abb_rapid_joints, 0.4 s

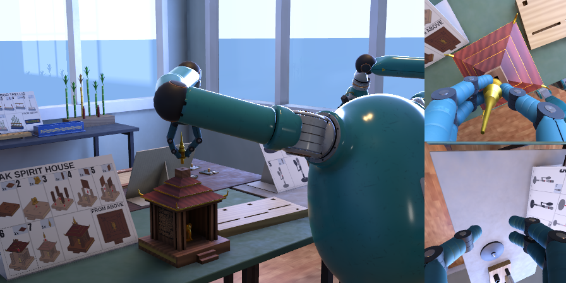R joints 71 111 -41 125 -84 84 -142, 393 -413 325, 34 -16 -93, 94 4 34, 35, tips 0 -26 146, 12 26 146, -12 25 146. L joints 98 86 -68 110 -78 91 -70, 449 303 306, 15 0 -99, -47 -88 -7, 9, tips 0 13 145, 12 -11 147, -12 -13 147. Torso joints 472. Camera -867 1232 638, 77 -61 -18, -62 -78 -1
T_ROB_R: MoveAbsJ [70.6,110.8,-41.3,124.7,-83.9,83.9,-141.7], vmax, fine, tool0;
T_ROB_R: g_MoveTo 34.6;
T_ROB_R: Set_thumb [0.0,-26.2,145.6];
T_ROB_R: Set_index [11.5,25.6,146.4];
T_ROB_R: Set_middle [-11.5,25.4,146.4];
T_ROB_L: MoveAbsJ [98.2,85.9,-67.6,110.2,-78.0,91.3,-70.4], vmax, fine, tool0;
T_ROB_L: g_MoveTo 8.6;
T_ROB_L: Set_thumb [0.0,13.5,145.1];
T_ROB_L: Set_index [11.5,-11.0,146.7];
T_ROB_L: Set_middle [-11.5,-13.3,147.3];
Set_torso [471.9];

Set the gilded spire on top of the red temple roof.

T_ROB_R: g_MoveTo 34.7;
T_ROB_R: Set_thumb [0.0,-27.1,145.5];
T_ROB_R: Set_index [11.5,26.6,146.3];
T_ROB_R: Set_middle [-11.5,24.9,146.3];
T_ROB_L: MoveAbsJ [97.9,85.2,-68.1,110.8,-79.4,91.6,-69.5], vmax, fine, tool0;
T_ROB_L: g_MoveTo 0.0;
T_ROB_L: Set_thumb [0.0,8.0,142.9];
T_ROB_L: Set_index [11.5,-6.8,145.3];
T_ROB_L: Set_middle [-11.5,-5.4,144.3];
